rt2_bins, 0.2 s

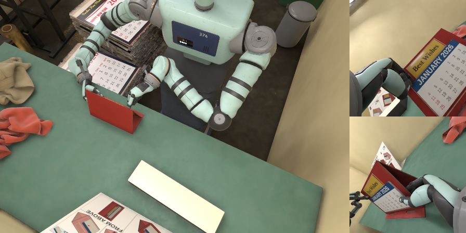R 410 -292 47, 1 100 2, 96 -1 -29, 0, tips 16 32 104, 21 45 105, 4 46 105. L 422 -134 113, 61 -18 -78, -74 22 -63, 0, tips 18 -37 67, 14 -41 105, 5 -37 62. Base. Camera 749 175 904, -41 -15 -90, -40 92 2

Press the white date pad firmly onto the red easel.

0 128 128 128 128 128 128 255 128 128 128 128 128 128 128 128 128 128 127 126 128 128 128 255 128 128 128 128 128 128 128 128 128 128 128 128
